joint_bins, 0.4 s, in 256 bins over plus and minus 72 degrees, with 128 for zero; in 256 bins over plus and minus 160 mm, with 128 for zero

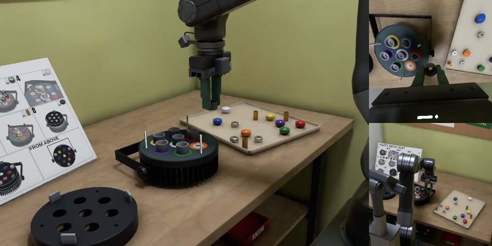R joints -9 20 91 -1 69 8, 484 1 155, 0 -1 -100, 2 -100 1, 29. Torso joints 401. Base. Camera -49 677 414, 64 -69 -34, -74 -67 -4

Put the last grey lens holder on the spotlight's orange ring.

111 127 133 128 124 155 0 128 128 128 128
